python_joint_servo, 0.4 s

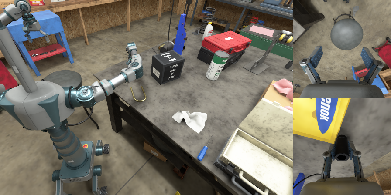R joints 113 62 -109 70 -89 80 -143, 579 -541 936, 16 -11 -98, 49 87 -1, 31. L joints 130 23 -84 75 -62 115 -120, 477 107 1223, 0 0 -100, 0 100 0, 96. Torso joints 282. Base. Camera -575 -454 1728, 68 -14 -72, -13 -99 6
right.servo_j([1.966, 1.087, -1.902, 1.230, -1.552, 1.402, -2.497])
right.gripper.move(0.031)
left.servo_j([2.263, 0.405, -1.464, 1.317, -1.089, 2.011, -2.090])
left.gripper.move(0.096)
torso.move(0.282)
base.move(0.000, 0.000, 0.000)

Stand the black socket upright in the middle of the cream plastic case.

right.servo_j([2.029, 1.079, -1.931, 1.224, -1.530, 1.437, -2.505])
right.gripper.move(0.001)
left.servo_j([2.261, 0.409, -1.464, 1.322, -1.089, 2.009, -2.088])
torso.move(0.283)
